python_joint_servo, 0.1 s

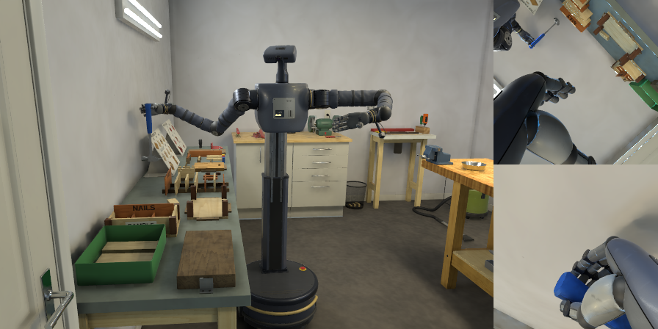R joints -50 21 113 83 117 -58 29, -17 -758 413, 100 -6 1, -6 -100 3, 26, tips 14 23 124, 20 65 125, 3 64 125, -12 63 121, -28 59 109. L joints 100 77 -110 105 -9 55 -12, 500 214 349, 68 -72 -9, 72 65 25, 96, tips 15 12 123, 21 -105 124, 4 -107 125, -13 -107 122, -28 -104 102. Torso joints 902. Base. Camera 2156 -433 568, -97 11 -22, 11 99 0
right.servo_j([-0.868, 0.370, 1.977, 1.457, 2.049, -1.016, 0.507])
right.gripper.move(0.026)
right.move_thumb(0.014, 0.023, 0.124)
right.move_index(0.020, 0.065, 0.125)
right.move_middle(0.003, 0.064, 0.125)
right.move_ring(-0.012, 0.063, 0.121)
right.move_little(-0.028, 0.059, 0.109)
left.servo_j([1.746, 1.348, -1.925, 1.834, -0.156, 0.953, -0.217])
left.gripper.move(0.096)
left.move_thumb(0.015, 0.012, 0.123)
left.move_index(0.021, -0.105, 0.124)
left.move_middle(0.004, -0.107, 0.125)
left.move_ring(-0.013, -0.107, 0.122)
left.move_little(-0.028, -0.104, 0.102)
torso.move(0.902)
base.move(0.000, 0.000, 0.000)

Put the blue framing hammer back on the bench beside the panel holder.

right.servo_j([-0.801, 0.347, 1.968, 1.374, 2.056, -1.065, 0.384])
right.gripper.move(0.011)
right.move_thumb(0.018, 0.056, 0.113)
right.move_index(0.020, 0.045, 0.119)
right.move_middle(0.004, 0.058, 0.123)
right.move_ring(-0.011, 0.058, 0.119)
right.move_little(-0.029, 0.059, 0.109)
left.servo_j([1.744, 1.347, -1.926, 1.830, -0.154, 0.956, -0.220])
left.move_index(0.021, -0.106, 0.125)
left.move_little(-0.028, -0.105, 0.102)
